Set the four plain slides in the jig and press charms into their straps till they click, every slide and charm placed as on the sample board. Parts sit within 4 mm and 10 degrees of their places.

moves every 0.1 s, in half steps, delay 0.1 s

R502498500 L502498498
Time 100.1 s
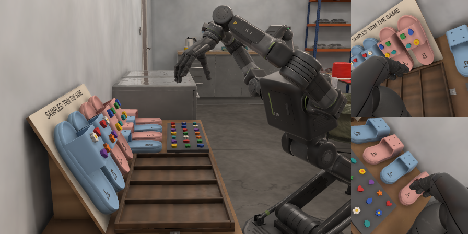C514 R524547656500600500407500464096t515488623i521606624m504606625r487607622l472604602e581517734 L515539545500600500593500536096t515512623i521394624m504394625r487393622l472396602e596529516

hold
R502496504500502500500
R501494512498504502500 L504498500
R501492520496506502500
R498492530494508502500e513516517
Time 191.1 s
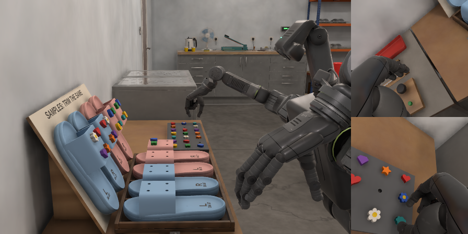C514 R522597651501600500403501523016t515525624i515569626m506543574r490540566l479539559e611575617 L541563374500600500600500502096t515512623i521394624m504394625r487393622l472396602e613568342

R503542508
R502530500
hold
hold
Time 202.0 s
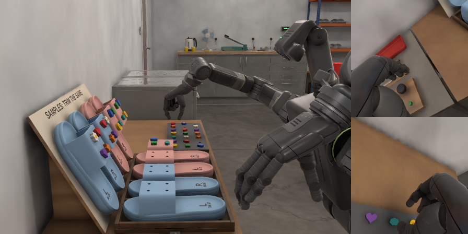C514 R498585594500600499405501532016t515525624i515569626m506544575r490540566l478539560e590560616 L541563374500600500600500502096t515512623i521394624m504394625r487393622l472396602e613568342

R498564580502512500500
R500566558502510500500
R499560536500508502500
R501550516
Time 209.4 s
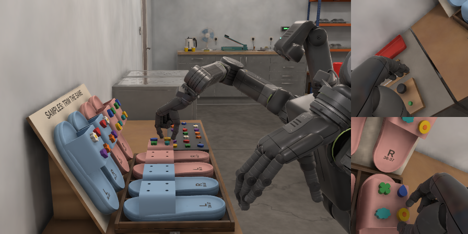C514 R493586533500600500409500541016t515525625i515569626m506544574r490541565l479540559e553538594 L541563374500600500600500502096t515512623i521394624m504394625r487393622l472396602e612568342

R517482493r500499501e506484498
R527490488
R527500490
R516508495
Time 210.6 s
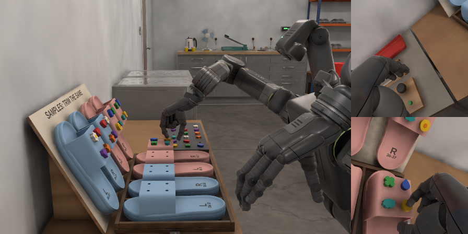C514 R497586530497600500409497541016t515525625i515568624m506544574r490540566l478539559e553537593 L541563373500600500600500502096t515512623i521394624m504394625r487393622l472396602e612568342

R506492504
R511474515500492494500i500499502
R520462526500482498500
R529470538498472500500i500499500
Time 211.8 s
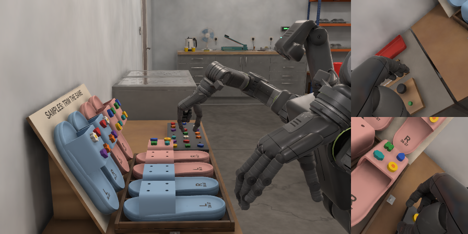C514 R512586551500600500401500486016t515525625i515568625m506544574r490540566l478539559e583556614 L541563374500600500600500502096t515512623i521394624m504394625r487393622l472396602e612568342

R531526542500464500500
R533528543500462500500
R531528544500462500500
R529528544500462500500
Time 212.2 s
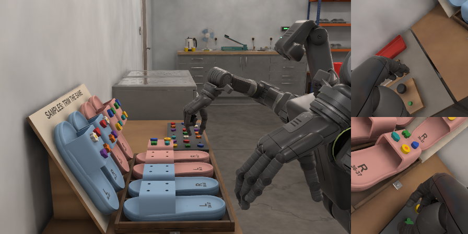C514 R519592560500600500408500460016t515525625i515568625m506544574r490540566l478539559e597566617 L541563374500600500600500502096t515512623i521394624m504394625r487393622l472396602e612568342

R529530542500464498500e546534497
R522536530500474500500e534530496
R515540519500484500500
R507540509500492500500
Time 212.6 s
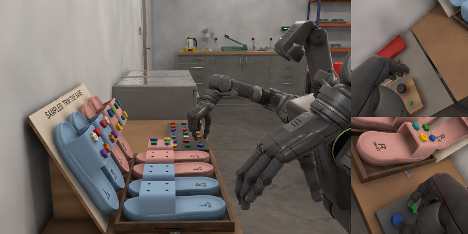C514 R524599568500600500420500441016t515525625i515568625m506544574r490540566l478539559e608573617 L541563374500600500600500502096t515512623i521394624m504394625r487393622l472396602e612568342

R504536504
R500522500
hold
hold
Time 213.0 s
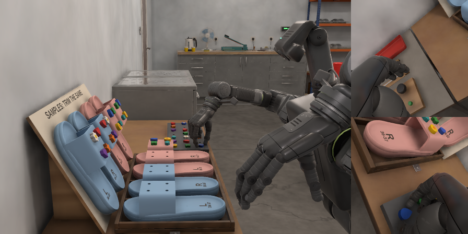C514 R524605569500600500421500439016t515525625i515568625m506544574r490540566l478539559e611574617 L541563374500600500600500502096t515512623i521394624m504394625r487393622l472396602e612568342

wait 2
Rt500504500i500497500
Rt500509500i500492500
R502500500t500503499i500498499
Rt501507498i501493498m500500498r500501498l501500499
Rt501508498i501492498m500500497r500500497l501500497
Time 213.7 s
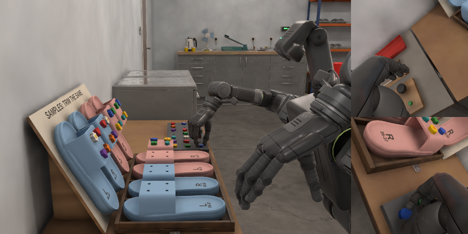C514 R524605569500600500421500439008t515530625i515563625m506544574r490540566l478539559e610574617 L541563374500600500600500502096t515512623i521394624m504394625r487393622l472396602e612568342

hold
Rm500500497r500500497
Rm500500497r500500497l501500497
Rm500500497
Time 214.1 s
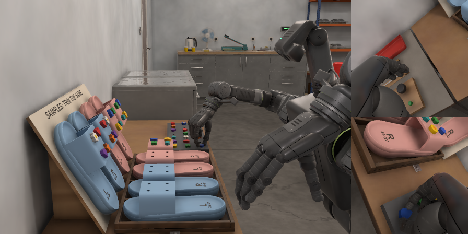C514 R524605569500600500421500439006t515532624i515562625m506544571r490540563l479539557e611574617 L541563374500600500600500502096t515512623i521394624m504394625r487393622l472396602e612568342

Rm500500497r500500497
Rm500500497l500501498
R500500500
R498500500t500507498m500500497r500501499
hold
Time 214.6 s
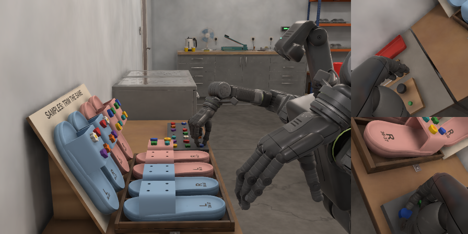C514 R524605569500600500421500439006t515532624i515562625m507544567r490540559l479540553e611574617 L541563374500600500600500502096t515512623i521394624m504394625r487393622l472396602e612568342

Rm500501498r500501499l500501499
hold
hold
R500490500r499501499
R500476498
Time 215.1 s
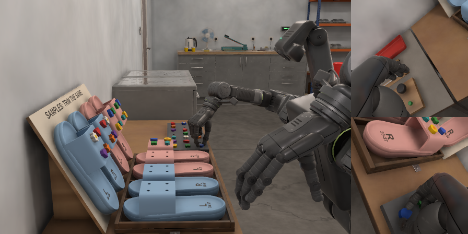C514 R524605568500600500421500439007t515532624i515562625m507545564r490541558l479541552e610574617 L541563374500600500600500502096t515512623i521394624m504394625r487393622l472396602e612568342

R495458490
R489448479500498500500
R473446452500494500500
R457450427500492500500
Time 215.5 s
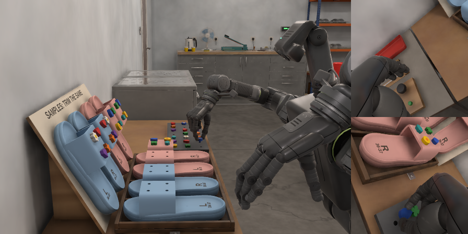C514 R522597565500600500421500438007t515532624i515562625m507545564r490542557l478541552e606572617 L541563374500600500600500502096t515512623i521394624m504394625r487393622l472396602e612568342

R450454412500492500500
R450454410500492500500e405432481
R450454410500492500500e408428473
R450456410500492500500e408428463
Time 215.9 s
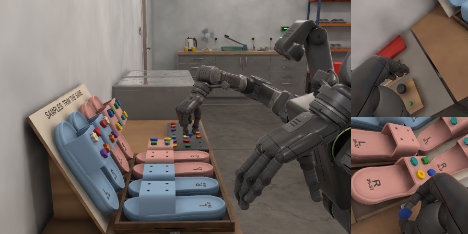C514 R512587547500600500426500433007t515532624i515562625m507545564r490542557l478541552e587559616 L540563374500600500600500502096t515512623i521394624m504394625r487393622l472396602e612568342

R449464408500492500500
R447466408498492502500
R449476406498490502500
R449482406498490502500
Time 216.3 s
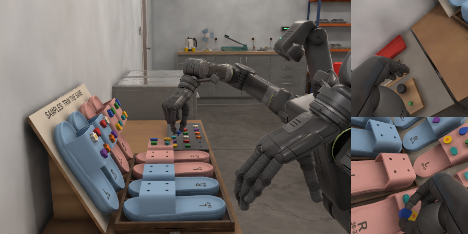C514 R500580527501600500430501429007t515532624i515562625m507545564r490542557l478541552e568546606 L540563374500600500600500502096t515512623i521394624m504394625r487393622l472396602e612568342

R449492406500492502500e421466430
R447498406500492502500e427470426
R450506410500492502500e433480427 Le504498502
R454512418500492502500e437492427
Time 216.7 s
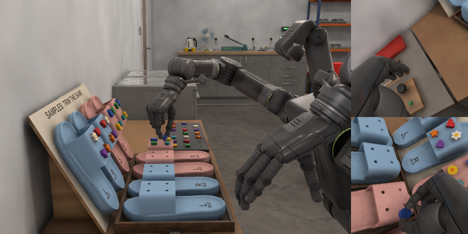C514 R489579507501600501435501424007t515532624i515562625m507545564r490542557l478541552e551538592 L541563374500600500600500502096t515512623i521394624m504394625r487393622l472396602e612568342

R466510439498494502500e456496445
R479510462e471504464
R489502485
hold
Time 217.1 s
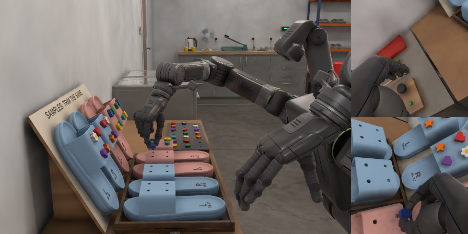C514 R483581495501600500438501422007t515532624i515562625m507545564r490542557l478541552e541537580 L541563373500600500600500502096t515512623i521394624m504394625r487393622l472396602e612568342

R500496502
R502498502
hold
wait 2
R504498504
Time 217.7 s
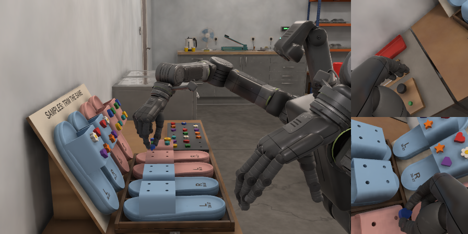C514 R482581494500600500437500422007t515532624i515562625m507545564r490542557l478541552e540537579 L541563373500600500600500502096t515512623i521394624m504394625r487393622l472396602e612568342

hold
hold
hold
R502506502500496500500
R504516502500494500500
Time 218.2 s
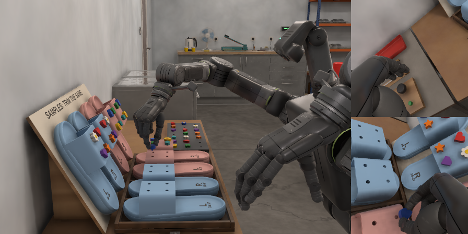C514 R482582495500600500438500422007t515532624i515562625m507545564r490542557l478541552e541537579 L541563374500600500600500502096t515512623i521394624m504394625r487393622l472396602e612568342

R504520502500494500500
R504520502500496500500
R502516500
R502514500
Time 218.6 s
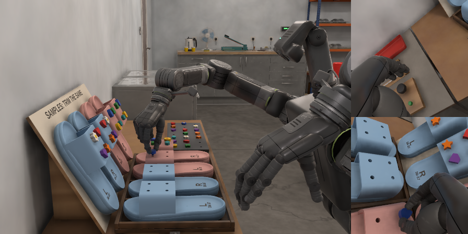C514 R483586495500600500440500420007t515532624i515562625m507545564r490542557l478541552e540540580 L541563374500600500600500502096t515512623i521394624m504394625r487393622l472396602e612568342

hold
R502502502
hold
hold
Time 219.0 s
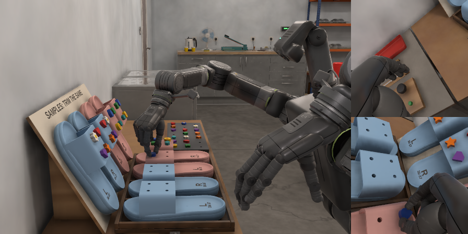C514 R483588495500600500441500420007t515532624i515562625m507545564r490542557l478541552e540541580 L541563374500600500600500502096t515512623i521394624m504394625r487393622l472396602e612568342

Rt500504499i501495499
Rt500501500i500498500
Rt500499500i500501500
Rt500499500i500501500
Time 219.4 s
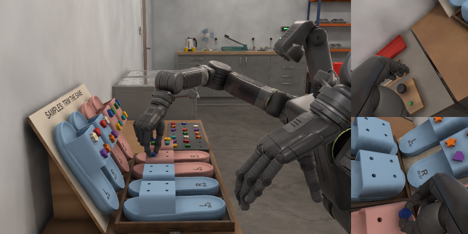C514 R483588495500600500441500420008t515531624i515562626m507545564r490542557l478541552e540541580 L541563374500600500600500502096t515512623i521394624m504394625r487393622l472396602e612568342

Rt500498500i500502500
Rt500498500i500502500
Rt500496500i500504500
Rm500499503r500500502l500499502
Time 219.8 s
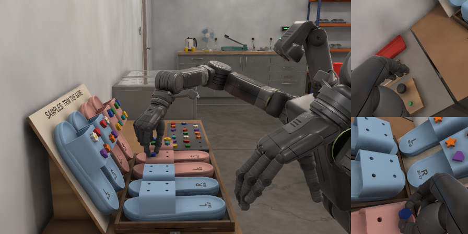C514 R483588495500600500441500420011t515529624i515565626m507545564r490542557l478541552e540541580 L541563374500600500600500502096t515512623i521394624m504394625r487393622l472396602e612568342

Rm500498504r501497503
Rm500500506r500499506l500499505
Ri500501500m500500503
Rm500500502r500500503l501499504
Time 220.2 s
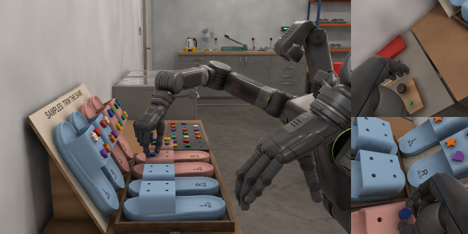C514 R483588495500600500441500420014t515526624i515568626m507544569r490540562l478540556e540541580 L541563374500600500600500502096t515512623i521394624m504394625r487393622l472396602e612568342

Rt500499500m500500502r500500502
Rr500500502
Rm500500502r500500502l500500501
R502496502m499500502l500500501
R502492502m499500502
R502486502m500500502
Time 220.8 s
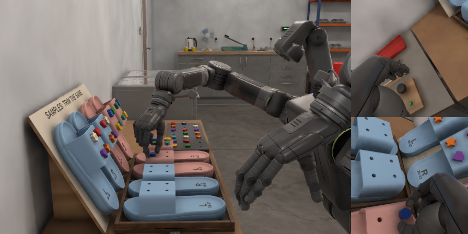C514 R483588495500600500441500420016t514525624i515569626m507544572r490540566l479539559e540541580 L541563374500600500600500502096t515512623i521394624m504394625r487393622l472396602e612568342

R506480504m500500502
R509480509
R515486519
R518496525e517496519
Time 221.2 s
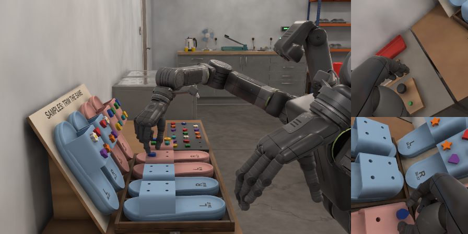C514 R483584495500600500441500420016t514525624i516569626m506543574r490540566l479539559e540540581 L541563373500600500600500502096t515512623i521394624m504394625r487393622l472396602e612568342

R514504521
R509510511
R504522504
R502530502
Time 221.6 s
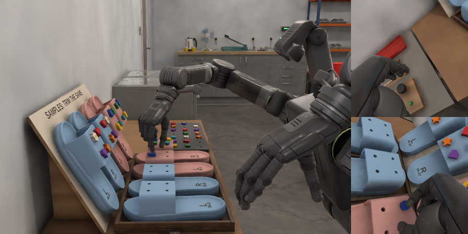C514 R486585499500600500441500420016t514525624i516569626m506543574r490540566l479539559e543540584 L541563374500600500600500502096t515512623i521394624m504394625r487393622l472396602e612568342

R502530504
Ri499501500
Ri499502501
hold
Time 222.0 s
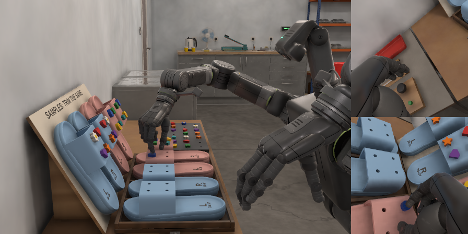C514 R486586498498600498440497420015t514525624i515567625m506543574r490540566l479539559e543541585 L541563373500600500600500502096t515512623i521394624m504394625r487393622l472396602e612568342

R504522506
R504510506i499503501
R503494508i499503501
R505472518
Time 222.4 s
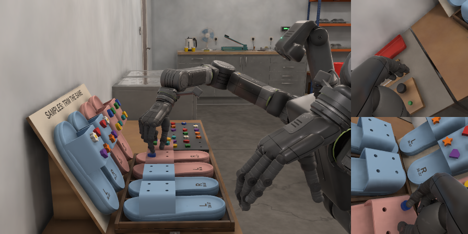C514 R486586499499600498441498420015t514525624i515568625m506543574r490540566l479539559e543541585 L541563374500600500600500502096t515512623i521394624m504394625r487393622l472396602e612568342

R510452533502504498500e523476514
R520458554500514500500i500499500e538480531
R527482572500522500500
R526496588502530500500
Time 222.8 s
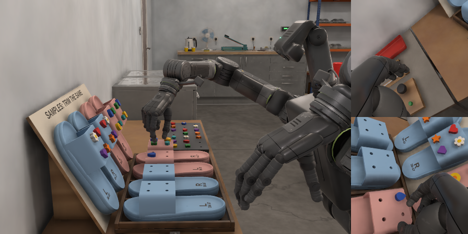C514 R488579507500600500435500424016t514525624i515569626m506544574r490540566l479539559e548538588 L541563373500600500600500502096t515512623i521394624m504394625r487393622l472396602e612568342

R525498594502534500500
R529498596500534500500i500499500
R533500601500534500500e572520553
R533502601500534498500e573520547
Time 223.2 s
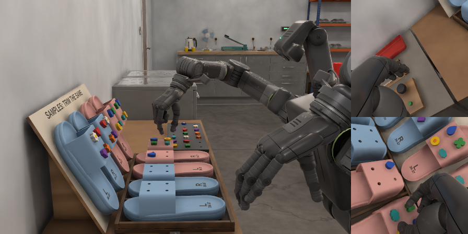C514 R494579527500600500419499441016t514525624i515569626m506543574r490540566l479539559e561542601 L541563374500600500600500502096t515512623i521394624m504394625r487393622l472396602e612568342

R533506601500534498500
R531512595500534500500
R534518589502534500500
R536530585502530498500
